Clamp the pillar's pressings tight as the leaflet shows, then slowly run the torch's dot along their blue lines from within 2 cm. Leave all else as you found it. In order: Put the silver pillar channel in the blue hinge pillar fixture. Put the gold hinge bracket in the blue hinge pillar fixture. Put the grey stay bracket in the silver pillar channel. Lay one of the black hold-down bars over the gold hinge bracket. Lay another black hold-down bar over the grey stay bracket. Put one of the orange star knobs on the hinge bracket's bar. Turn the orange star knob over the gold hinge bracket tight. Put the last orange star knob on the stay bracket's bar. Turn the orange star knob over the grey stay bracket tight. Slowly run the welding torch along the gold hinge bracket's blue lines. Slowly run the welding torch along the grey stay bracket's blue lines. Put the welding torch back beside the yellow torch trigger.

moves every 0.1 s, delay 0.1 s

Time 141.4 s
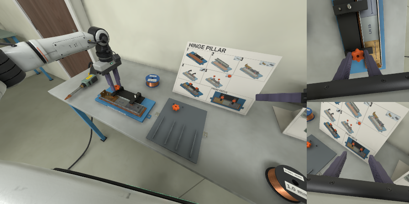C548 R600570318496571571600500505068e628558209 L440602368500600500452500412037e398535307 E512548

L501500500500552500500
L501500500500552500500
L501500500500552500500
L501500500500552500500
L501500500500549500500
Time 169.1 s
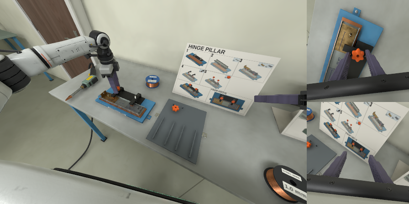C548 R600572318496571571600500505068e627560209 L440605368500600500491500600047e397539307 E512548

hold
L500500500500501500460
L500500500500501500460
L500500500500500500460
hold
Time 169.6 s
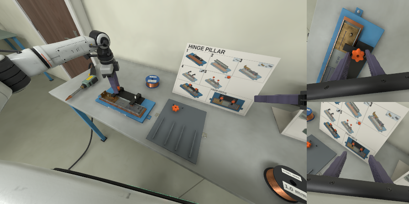C548 R600572318496571571600500505068e627560209 L440605368500600500489500599047e397539307 E512548

hold
L500500499500500500490
L500500499500509500490
L500500499499529500490
L500500500500545500500
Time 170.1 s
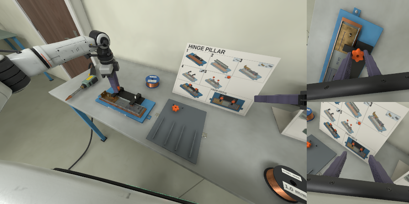C548 R600572318496571571600500505068e627560209 L440605368500600501494499600036e397539306 E512548

L500500500500551500500e500497501
L500500500500552500500
L500500500500552500500
L500500500500552500500
L500500500500552501500
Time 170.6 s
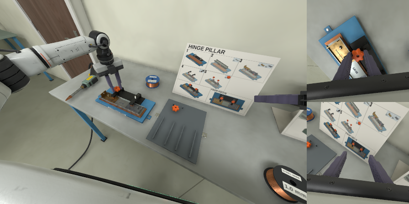C548 R600572318496571571600500505068e627560209 L440605368500600500583500555036e397539306 E512548

L500500500500547501500
L500500500500533500500
L501500500500522500500
L501500500500518501500
L501500500500517500500
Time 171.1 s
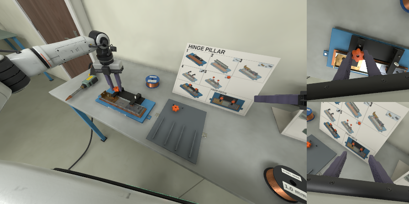C548 R600572318496571571600500505068e627560209 L440605368500600500600500490036e397539306 E512548

L501500500500517500500
L501500500500517500500
L501500500500517500500
L501500500500517500500
L501500500501517500500
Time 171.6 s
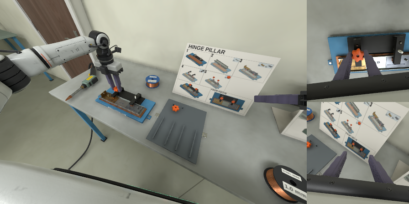C548 R600572318496571571600500505068e627560209 L440605368500600500591499458036e397539307 E512548

L501500500501517500500
L501500500500518500500
L501500500500523500500
L501500500500536500500
L501500500501548500500
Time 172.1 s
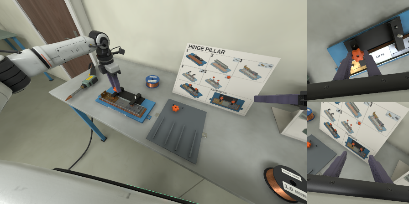C548 R600572318496571571600500505068e627560209 L440605368500600500567499425036e397539306 E512548

L501500500501552500500e500497501
L502500500501546500500
L502500500501533500500
L502500500501522500500
L502500500501518500500
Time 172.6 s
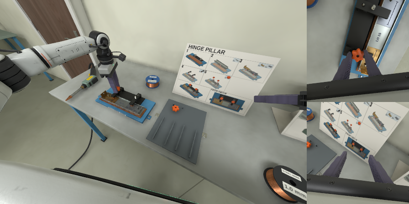C548 R600572318496571571600500505068e627560209 L440606368500600500497500400036e397539307 E512548

L502500500501517500500
L502500499501517500500
L502500499501523500500
L502500499501537500500
L502500499501543500500
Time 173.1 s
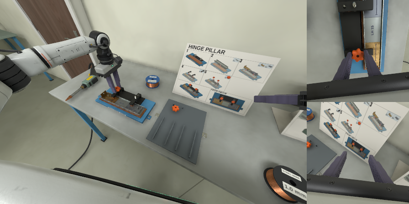C548 R600572318496571570600500505068e627560209 L440606368500600500454500411036e397539307 E512548

L502500499500533500500
L502500499500523500500
L500500500500495500500
hold
hold
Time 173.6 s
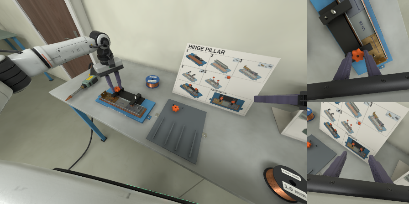C548 R600572318496571571600500505068e627560209 L440606369500600500426500432036e397539307 E512548

hold
L500500500500499500500
L500500500500501500500
L500500500500509500500
L500500500500517500500
L500500500500521500500
L500500500500522500500
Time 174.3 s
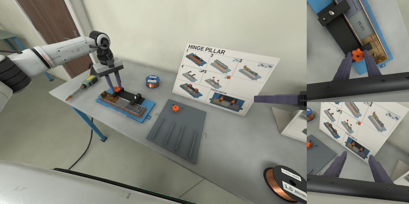C548 R600572318496571571600500505068e627560209 L440606369500600500421500438036e397539307 E512548

L500500500500522500500
L500500500500523500500
L500500499500523500500
L500500499500523500500
L500500500499523501500
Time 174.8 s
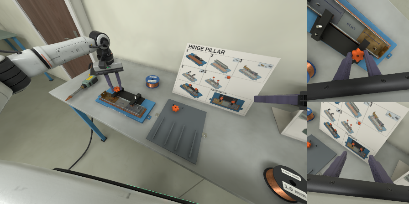C548 R600572318496571571600500505068e627560209 L440606369500600501404500473037e397539306 E512548

L500500500499520501500
L500500500500512500500
hold
hold
L500500500500501500510
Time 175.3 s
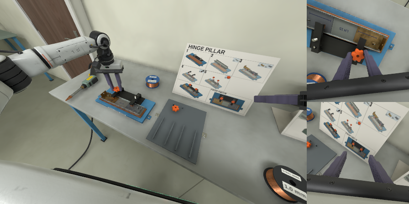C548 R600572318496571571600500505068e627560209 L440606369500600500400500499037e397539307 E512548

hold
hold
hold
hold
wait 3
L500487500
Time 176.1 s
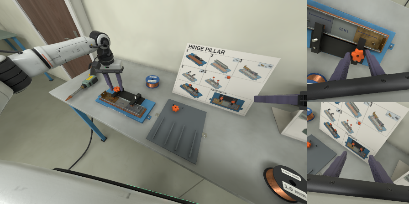C548 R600572318496571571600500505068e627560209 L440606369500600500400500500047e397539307 E512548

L502476499500499500503
L511477496500492500500
L523485492500483500500
L537494489500474500500
L546500486500467500500
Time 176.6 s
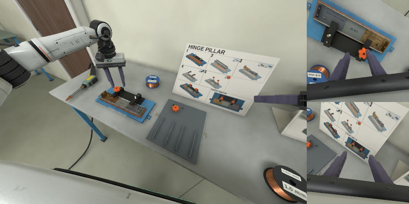C548 R600572318496571571600500505068e627560209 L448596366500600501402500481050e399536308 E512548

L549503484500465500500
L549502484500464500500e526497510
L549502484500464499500
L549501484500464499500
L549501484499464499500
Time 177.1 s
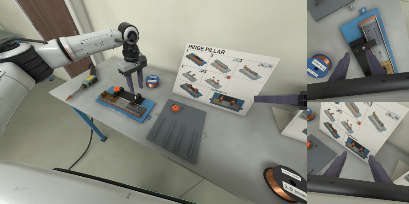C548 R600572318496571570600500505068e627560209 L475597357499600501436500424050e412535313 E512548

L550501485500464499500
L550501485500465499500
L549501485500465499500
L549501484500464499500
L548502484500464500500
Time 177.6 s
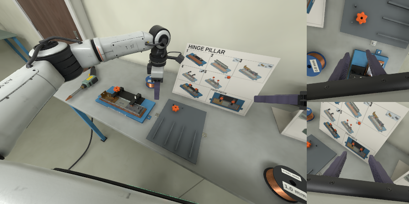C548 R600572318497571570600500505068e627560209 L500598349500600500492500400050e433535316 E512548

L546507485500466500500
L543511487501469499500
L532512490501477499500
L521511493501485499500
L510507497500492500500
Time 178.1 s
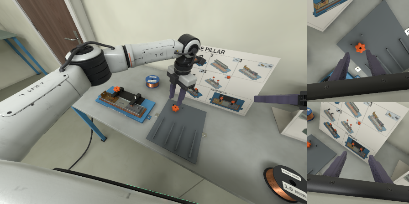C548 R600572318497571571600500505068e627560209 L524603341500600500552500414050e454537314 E512548

L503502499
hold
hold
L500507500
L500514500501501499500
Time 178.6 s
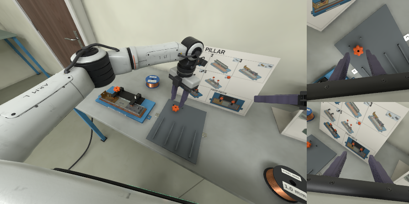C548 R600572318496571571600500505068e627560209 L526604341500600500556500417050e456538313 E512548

L500516500
L499514500
L500514500
L500513500
L500513500
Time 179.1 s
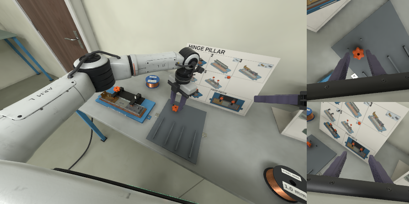C548 R600572318496571571600500505068e627560209 L526612341501600500555500416050e455542313 E512548

L500512500
hold
L500501500
L500500500500500500460
L500500500500500500460
L500500500500500500460
hold
